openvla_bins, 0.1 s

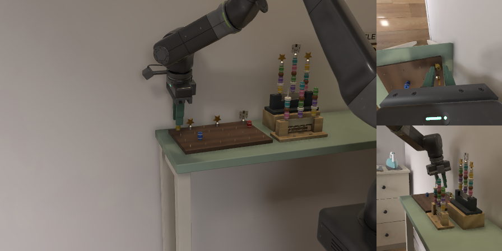R -29 -21 1207, -4 86 51, -27 -50 82, 21. Camera 1262, -1 -95 -33

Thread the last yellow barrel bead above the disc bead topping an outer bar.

128 130 129 128 128 128 50
